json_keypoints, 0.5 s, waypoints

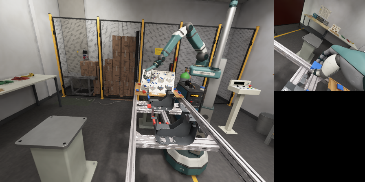R 484 411 259, -9 18 -98, 89 45 0, 23, tips 15 27 124, 21 65 125, 4 65 125. Base. Camera 103 1436 517, 41 -85 -34, -89 -45 5
{"arm": {"points": [494.6, 389.4, 376.6, 464.8, 401.5, 259.1, 502.8, 420.6, 259.1], "thumb": [15.0, 27.0, 124.2], "index": [20.7, 64.5, 125.3], "middle": [3.6, 64.7, 125.2]}, "base": [0.0, 0.0, 0.000]}

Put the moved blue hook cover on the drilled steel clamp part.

{"arm": {"points": [491.5, 392.9, 270.1, 468.6, 409.3, 152.7, 493.4, 421.7, 152.8], "thumb": [16.3, 46.0, 118.3], "index": [20.7, 51.6, 121.3], "middle": [3.9, 58.4, 123.0]}}
